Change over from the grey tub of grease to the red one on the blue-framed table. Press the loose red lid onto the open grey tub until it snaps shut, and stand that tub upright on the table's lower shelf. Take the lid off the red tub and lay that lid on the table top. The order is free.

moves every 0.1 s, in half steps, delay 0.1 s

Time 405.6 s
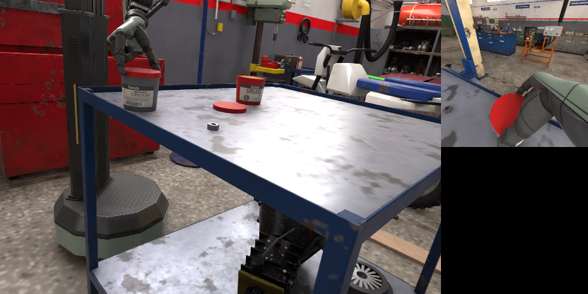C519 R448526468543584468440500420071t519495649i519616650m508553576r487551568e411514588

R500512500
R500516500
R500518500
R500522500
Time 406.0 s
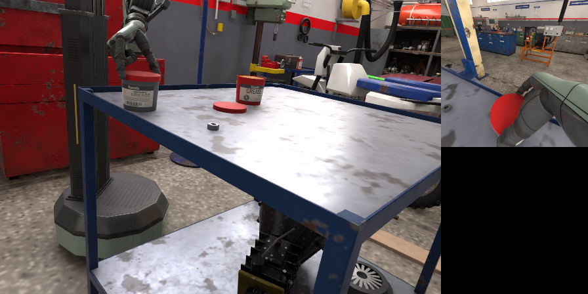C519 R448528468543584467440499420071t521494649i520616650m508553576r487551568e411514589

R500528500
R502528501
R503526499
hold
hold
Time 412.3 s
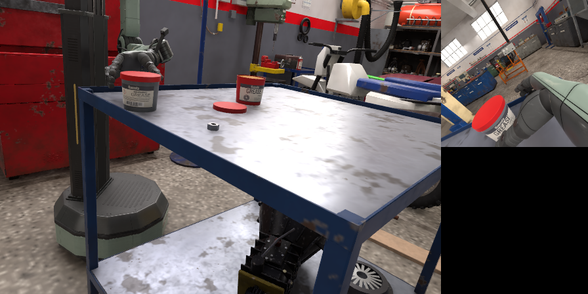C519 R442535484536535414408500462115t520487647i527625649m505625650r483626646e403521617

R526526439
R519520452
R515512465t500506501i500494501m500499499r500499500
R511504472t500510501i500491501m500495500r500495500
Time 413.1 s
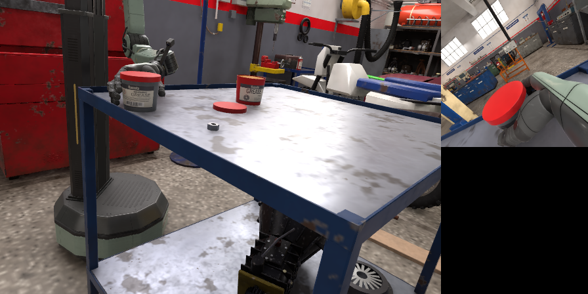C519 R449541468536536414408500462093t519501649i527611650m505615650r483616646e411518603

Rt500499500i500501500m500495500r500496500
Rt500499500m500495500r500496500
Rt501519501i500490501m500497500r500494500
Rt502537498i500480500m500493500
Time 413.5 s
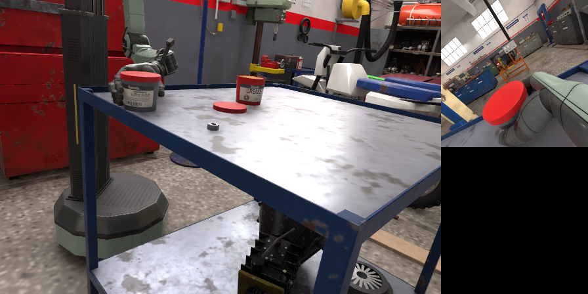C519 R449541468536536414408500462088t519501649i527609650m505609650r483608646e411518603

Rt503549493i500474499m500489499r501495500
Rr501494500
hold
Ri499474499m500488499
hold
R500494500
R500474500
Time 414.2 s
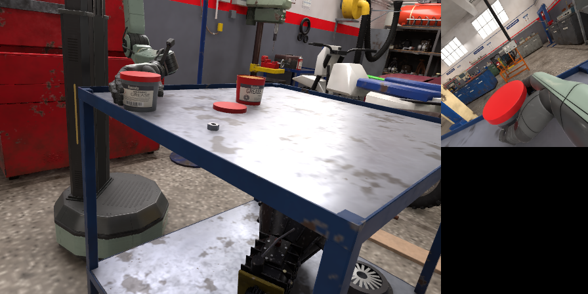C519 R449541468536536414408500462085t520504649i527609650m505608650r484608646e411518603

R497452503500498500500
R488444526500488500500
R477446547500476500500
R469464564498468499500
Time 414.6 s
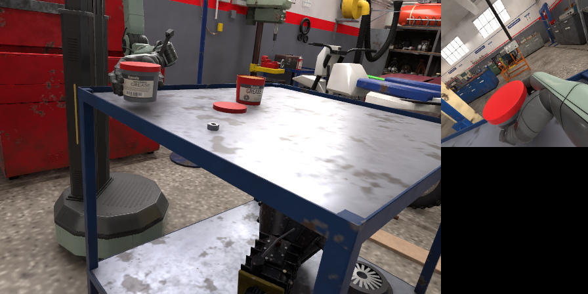C519 R448532471541537416410500456085t520504649i526609650m505608650r484608646e406520611

R468484570498466499500
R470498562498470499500
R476498551498474499500
R479500546500476500500
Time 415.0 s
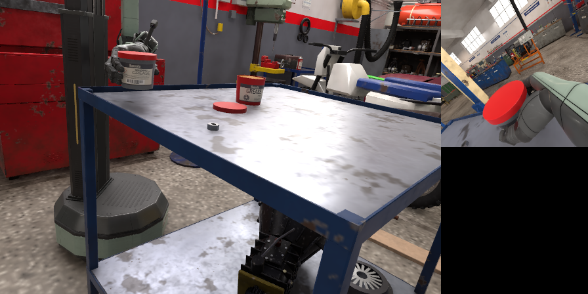C519 R442529486560536428423500436085t520504649i526609650m505608650r484608646e397521628

R481500540500480500500
R483498534498482499500
R485498533498484499500
R486500531500484500500
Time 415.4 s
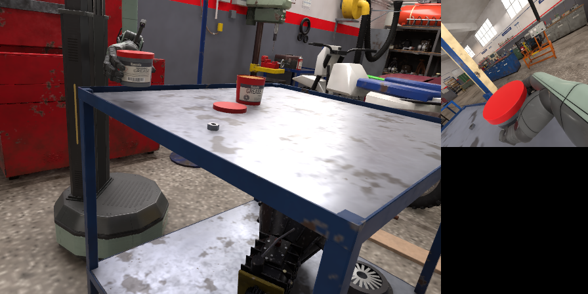C519 R438529494570536438434500425085t520504649i526609650m504608650r484608646e395521637

R486500531502484501500t501546493i500474499m501488499r500494500
R486498531500484500500
R485500533500484500500
R483498533500484500500
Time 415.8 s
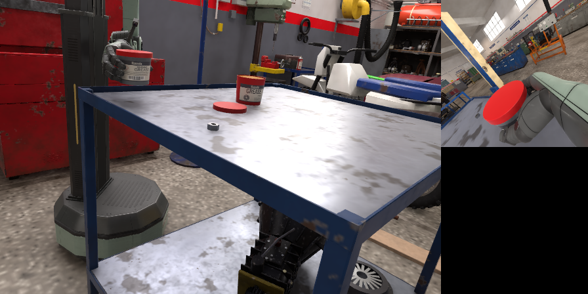C519 R435529502577536447444500417085t519504649i527608650m505608650r483608646e396520644

R485498533500482500500
R484500539500478500500
R480500544500476500500
R478498550500474500500
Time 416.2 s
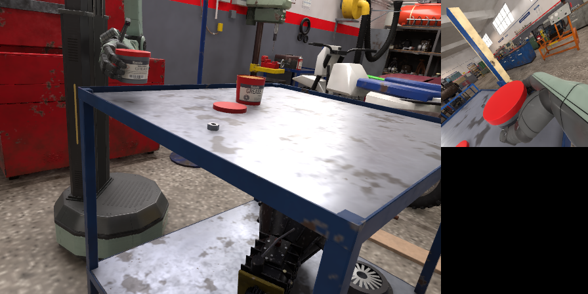C519 R432529510584536460456500410085t519504649i527608650m505608650r483608646e400519648

R476498557500468500500
R474498563500464500500
R473498567501464498500
R472500569501462498500
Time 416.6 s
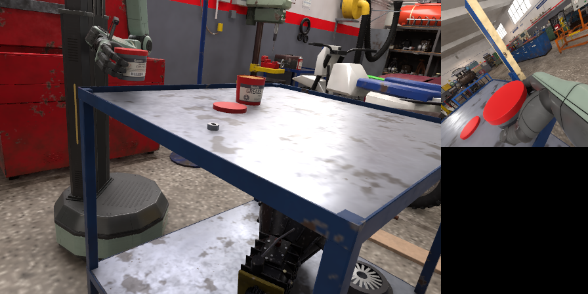C519 R427529524591536480479500402085t519504649i527608650m505608650r483608646e406518647

R472500569500460500500
R472500569500460500500
R473502567502462501500
R474502561502464501500
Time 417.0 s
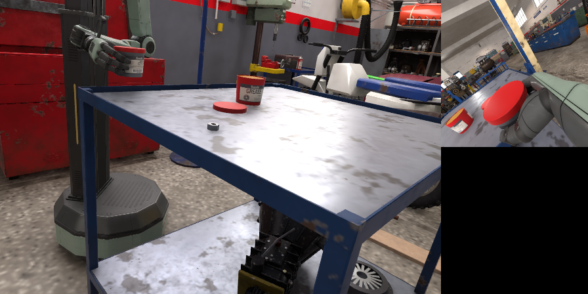C519 R421529541593535505506499400085t518504649i527608650m505608650r483608646e408520640

R481500548502472501500
R486500531504480501500
R493500517504488501500t504546493
hold
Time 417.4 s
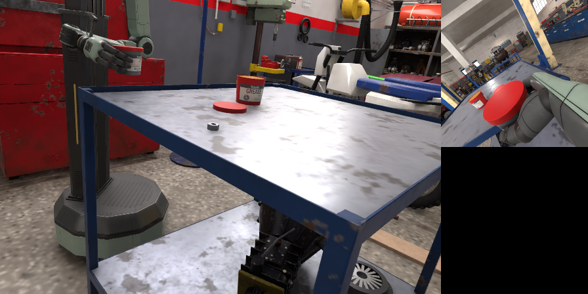C519 R417529551591536521523499403085t518504649i527608650m505608650r483608646e407520636

hold
hold
R500502500
R500506500
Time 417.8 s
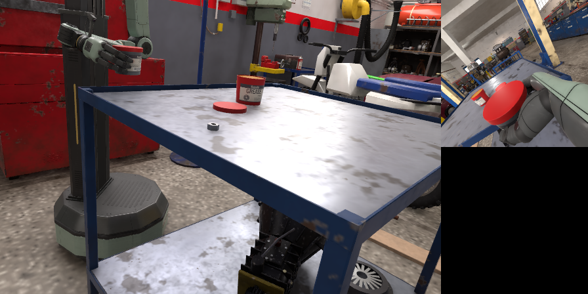C519 R417529551591536523525500403085t519504649i527608650m505608650r483608646e407520636

R500512500e500514500
R500518500e500524500
R500522500e500528500
R500528500e500532500
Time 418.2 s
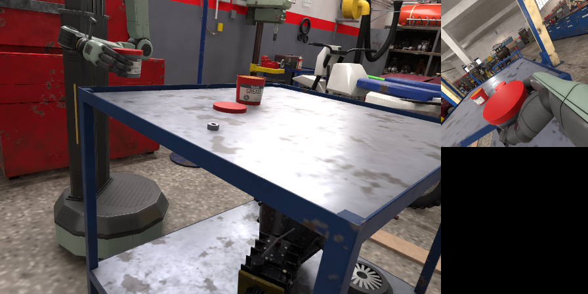C519 R417532551590536523525500403085t519504649i527608650m505608650r483608646e407525636

R500536500e500538500
R500542500e500540500
R500546500e500540500
R500550500e500540500
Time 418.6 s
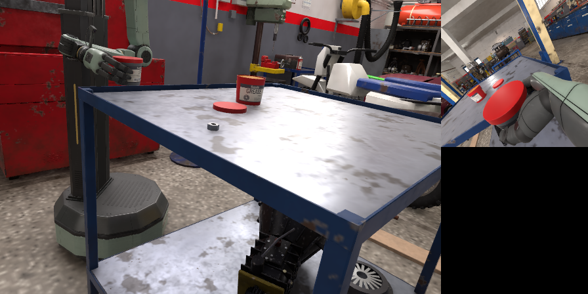C519 R417541551590536523525500403085t519504649i527608650m505608650r483608646e407533636

R499544502e500540500
R497538501e500540500
R498538499e500540500
R500538500e500540500
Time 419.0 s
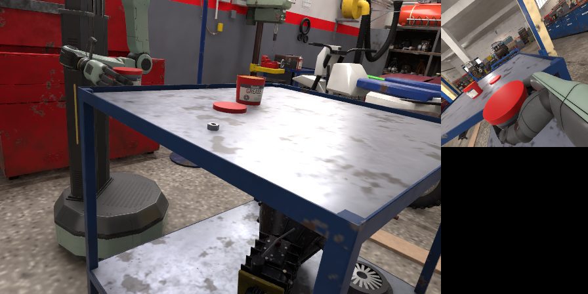C519 R417551551591536523524500403085t519504649i527608650m505608650r483608646e407542636

R500538500e500540500
R500536500e500540500
R500538500e500540500
R500538500e500540500
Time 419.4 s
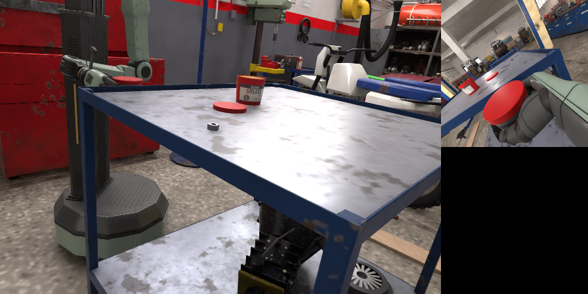C519 R417560551591536523525500403085t519504649i527608650m505608650r483608646e407551636

R500540500e500540500
R500538500e500540500
R500538500e500540500
R500536500e500540500
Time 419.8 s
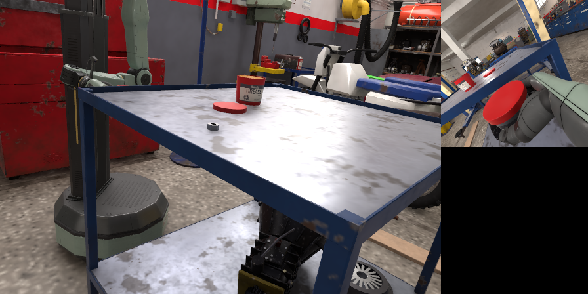C519 R417569551591536523525500403085t519504649i527608650m505608650r483608646e407560636

R500536500e500540500
R497538501e500540500
R497542501e500540500
R500540500e500540500
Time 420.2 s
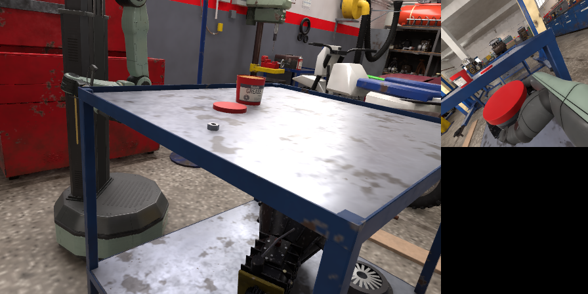C519 R417578551591536523525500403085t519504649i527608650m505608650r483608646e407569636

R500538500e500540500
R500538500e500540500
R500538500e500540500
R500536500e500540500
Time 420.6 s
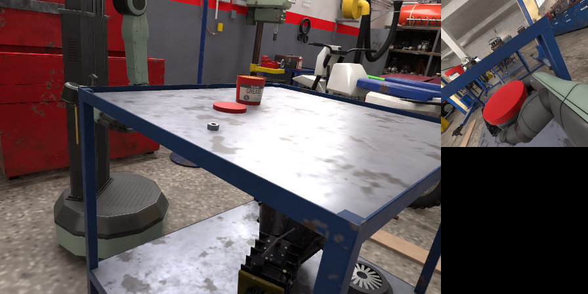C519 R417587551591536523525500403085t519504649i527608650m505608650r483608646e407577636

R500538500e500540500
R500538500e500540500
R500540500e500540500
R500538500e500540500
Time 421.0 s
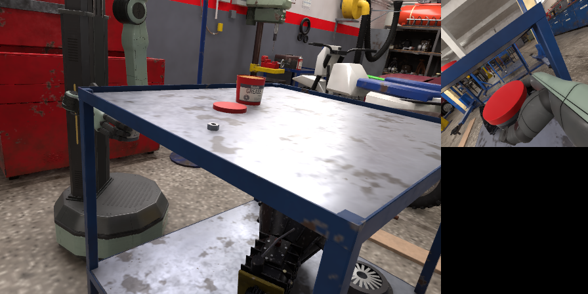C519 R417595551591536523525500403085t519504649i527608650m505608650r483608646e407586636

R498540499e500540500
R498540499e500540500
R500540500e500540500
R500538500e500540500
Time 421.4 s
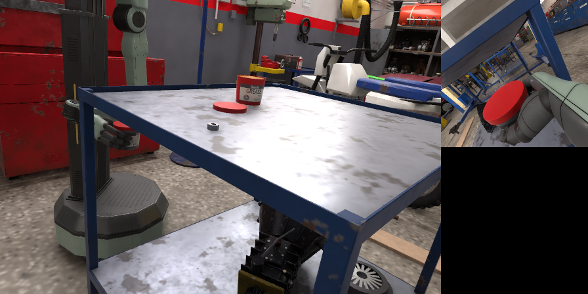C519 R417604551591536523524500403085t519504649i527608650m505608650r483608646e407595636

R500536500e500540500
R500536500e500540500
R500538500e500540500
R499540502e500540500
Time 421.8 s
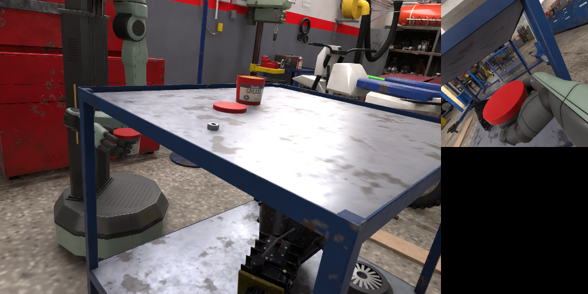C519 R417613551591536523525500403085t519504649i527608650m505608650r483608646e407604636

R499538502e500540500
R500538500e500540500
R500538500e499540497
R498534499e499540497
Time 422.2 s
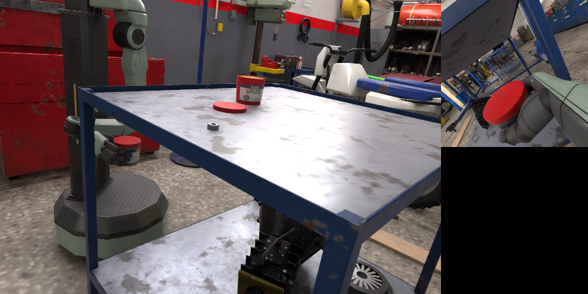C519 R417622551591536523525500403085t519504649i527608650m505608650r483608646e407613636

R498528499e499540497
R500522500e498534499
R500516500e500522500
R500510500e500510500
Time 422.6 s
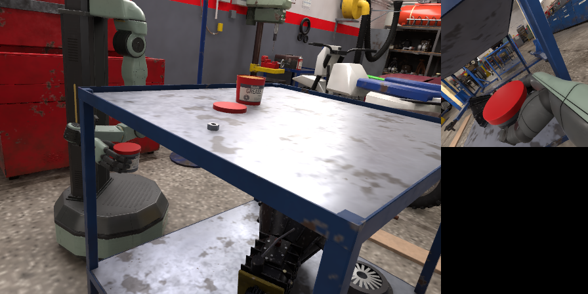C519 R417628551590536523525500403085t519504649i527608650m505608650r483608646e407620636

hold
R500500500
hold
hold
R500502500
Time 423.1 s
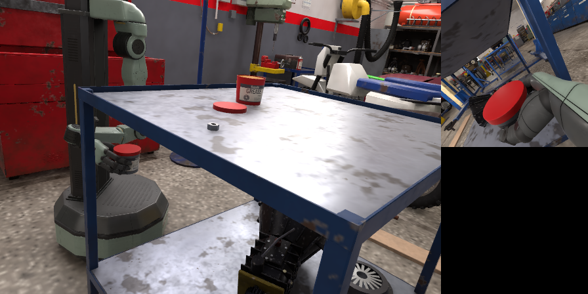C519 R417629551590536523525500403085t519504649i527608650m505608650r483608646e407620636

R500512500e500512500
R500528500t502546493i501474499e500530500
R500538500e500542500
R500538500e500542500
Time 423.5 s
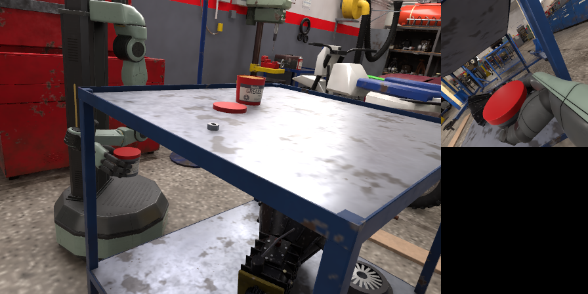C519 R417634551590536523525500403085t519504649i527608650m505608650r483608646e407626636

R500530500e500534500
R498516499e500518500
hold
hold
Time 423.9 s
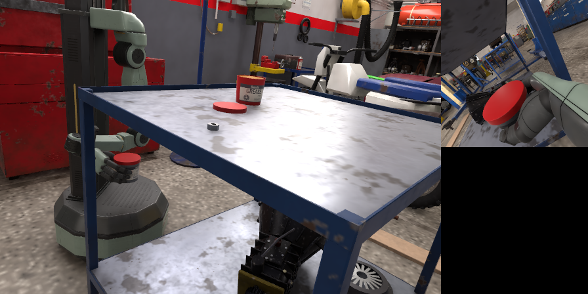C519 R417639551591536523524500403085t519504649i527608650m505608650r483608646e407630636

hold
hold
R517516499
R537536495500498500500
R555554492
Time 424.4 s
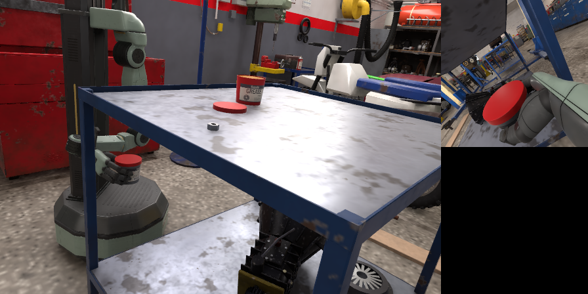C519 R421642550590536524525500403085t519504649i528608650m505608650r483608646e407630637

R564566489
R573574489500500500500
R575576488498498499500
R573576487
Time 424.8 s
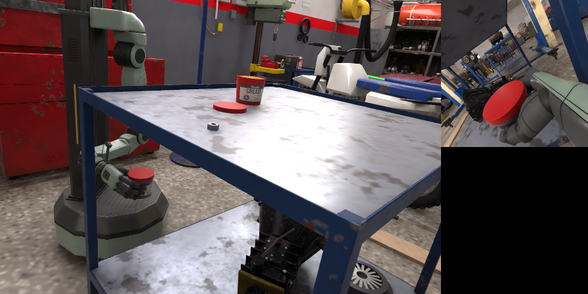C519 R436658548590535526528500404085t519504649i528608650m505608650r483608646e405630641

R573574487499500502500
R573574489t504546493i499474499r500493500
R573576487
R573576487499500502500
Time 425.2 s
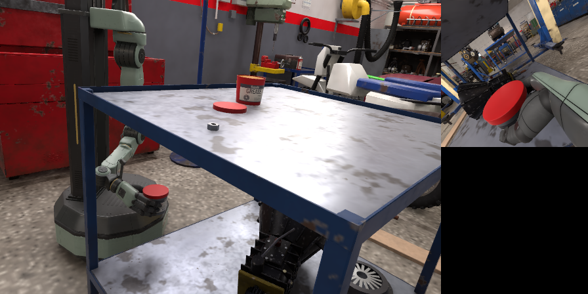C519 R453675545590535527529500404085t519504649i527608650m505608650r483608645e400630639

R573574487
R573574487
R573574487500500500500
R564572489
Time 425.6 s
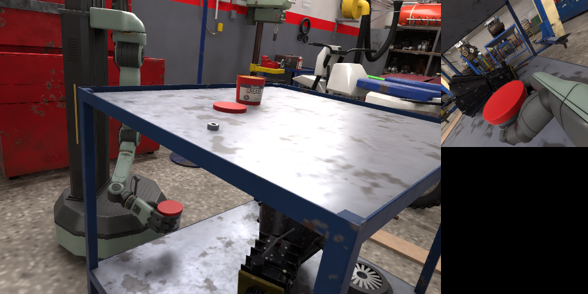C519 R469691543589535528530500405085t520504649i527608650m505608650r483608645e398631627

R557568491499500502500
R542562492
R521558494
R507548498
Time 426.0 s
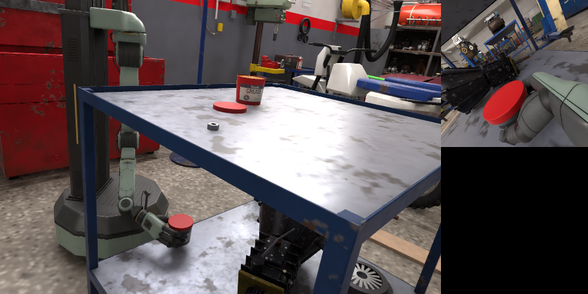C519 R478706541589535529531500405085t520504649i527608650m505608650r483608645e401631613

R501530498
R500520500
R500520500
R500514500
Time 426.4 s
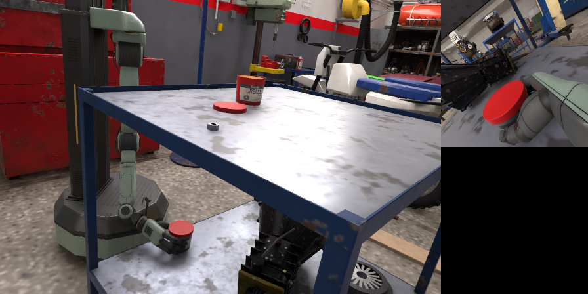C519 R479711541589535528530500405085t520504649i527608650m505608650r483608645e403629606

hold
Rt500546493m500489499
hold
Rt500543495i499476499
Rt500521500i500488501m500495500r500497500
R499502502t501500500i500500501m500500501r500501500
Rt500499500i500501500m500501500
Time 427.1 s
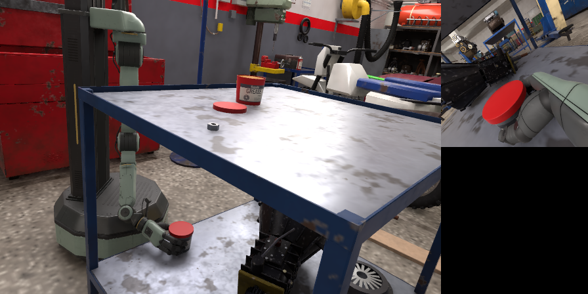C519 R479711541589536528530499405086t521503649i528609650m505608650r484608645e403629605

Rr500501500
Rt500501500i500500499m500501500r500501500
R499500502500500500500t500499500i500501500m500502500r500502500
R486498498t500495500i500505500m500505500r500506500
R468492490t499492500i499508501m500508500r500508500
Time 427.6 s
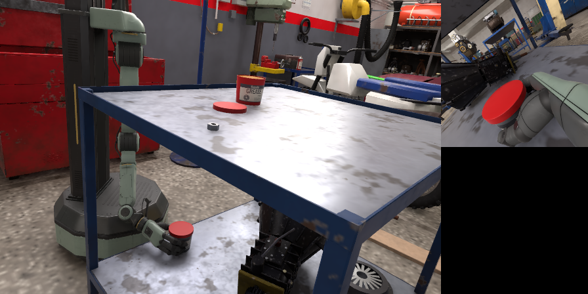C519 R478712541589536528530499405092t521500649i528612650m505611650r484611645e403630606

R452486485t499492500i499507501m500510500r500510500
R447478483t499492499i499506500m500510500r500509500
R449464482t499494499i500506499m500507500r500508500
R452448485
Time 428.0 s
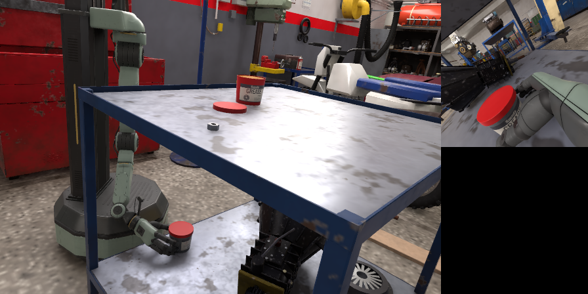C519 R468708537589536528530500405114t520490648i527622650m505623650r483623646e399630610

R460444487
R471454491
R485470495
R494486498
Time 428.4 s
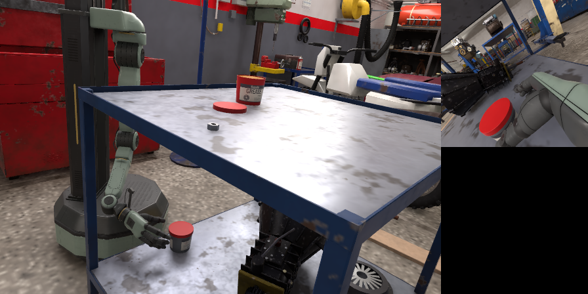C519 R460697535589536528530500405115t519487647i527623650m505625650r483626646e398631618

hold
hold
hold
hold
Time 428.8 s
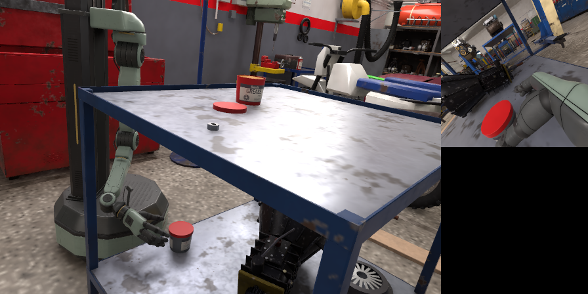C519 R460696535589536528530500405115t519487647i527623650m505625650r483626646e398631618

hold
hold
hold
hold
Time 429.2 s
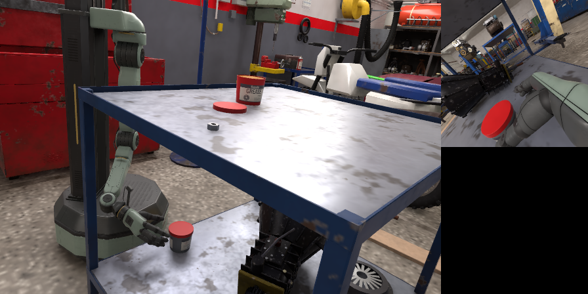C519 R460696535589536528530500405115t519487647i527623650m505625650r483626646e398631618

hold
hold
hold
hold
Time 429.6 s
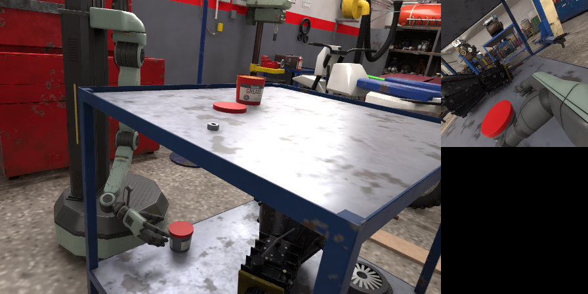C519 R460696535589536528530500405115t519487647i527623650m505625650r483626646e398631618

done
